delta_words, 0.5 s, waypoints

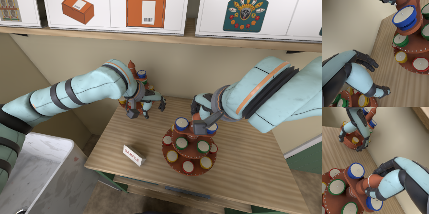R 100 281 205, -1 100 -1, -16 1 99, 20, tips 12 23 104, 18 56 105, 3 56 104. L -28 346 289, 0 100 0, -80 0 -60, 49, tips 13 -8 104, 18 -70 105, 4 -70 105. Base. Camera 1289, -1 74 67, 100 1 0

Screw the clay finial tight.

R left 1 up 1 cw 32 tipright 1 close 15t502510497i500492498m500498500 L left 1 tipaway 0 open 1t500500500i500500500m500500500
